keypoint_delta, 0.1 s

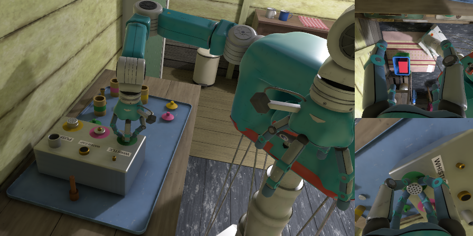R -86 554 692, -3 100 2, -100 -2 -8, 26, tips 0 -18 123, 20 0 122, 0 21 123, -19 0 123. L 220 297 320, 0 100 0, -61 0 79, 126, tips 0 73 123, 73 0 123, 0 -73 123, -73 0 123. Base. Camera 679, 7 57 82, 99 -12 0

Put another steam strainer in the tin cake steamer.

R500499500487500499514501501t500499500i501500500m500501500r499500500 L500500500 B500500500
